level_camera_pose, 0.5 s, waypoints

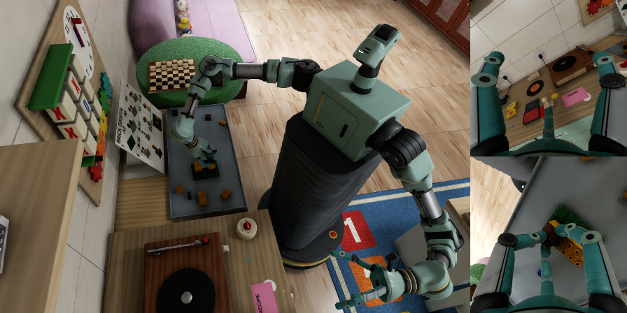R -85 1046 761, 44 90 8, -86 44 -26, 21, tips 0 -12 142, 21 7 145, -20 5 145. L 314 790 168, -100 7 -5, -5 -3 100, 142, tips 0 82 147, 71 -41 147, -71 -41 147. Base. Camera 1138, 3 80 60, 100 -3 0
R479762440544590508414544474021t500500500i500500500m500500500 L579698292400507495495497600142t500500500i500500500m500500500 B500500500

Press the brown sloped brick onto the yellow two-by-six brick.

R478767440544590508414544474006t500516490i466485477m534487477
